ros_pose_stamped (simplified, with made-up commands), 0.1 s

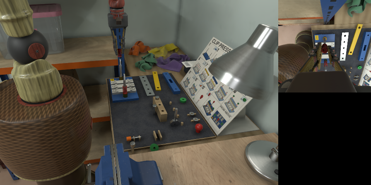R 360 276 164, 0 -1 -100, 100 5 0, 19. Camera 309 -720 551, 13 83 -55, 99 -15 0
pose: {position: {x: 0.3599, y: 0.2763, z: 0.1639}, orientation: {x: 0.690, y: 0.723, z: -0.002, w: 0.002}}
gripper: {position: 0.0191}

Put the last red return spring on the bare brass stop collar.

pose: {position: {x: 0.3599, y: 0.2766, z: 0.1433}, orientation: {x: 0.690, y: 0.723, z: -0.002, w: 0.002}}
gripper: {position: 0.0103}
